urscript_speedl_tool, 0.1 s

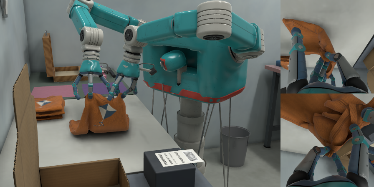R -174 317 1032, 0 92 -38, 16 -38 -91, 3, tips 0 2 120, 75 0 122, 0 18 121, -40 0 123. L -62 318 1050, -23 97 -1, 82 19 -54, 1, tips 0 0 122, 83 0 119, 0 -14 125, -76 0 121. Base. Camera 484, 0 28 96, 100 0 0

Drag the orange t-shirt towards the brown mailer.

speedl(in_tool([0.009, 0.075, 0.054, 0.02, 0.02, -0.04]), a=5) # right
rq_move(255) # right
set_thumb([0.000, 0.000, 0.000]) # right
set_index([0.000, 0.000, 0.000]) # right
set_middle([0.000, 0.000, 0.000]) # right
set_ring([0.000, 0.000, 0.000]) # right
speedl(in_tool([-0.056, 0.067, 0.027, -0.21, -0.11, -0.09]), a=5) # left
rq_move(255) # left
set_thumb([0.000, 0.000, 0.000]) # left
set_index([0.000, 0.000, 0.000]) # left
set_middle([0.000, 0.000, 0.000]) # left
set_ring([0.000, 0.000, 0.000]) # left
set_base([0.000, 0.000, 0.00])
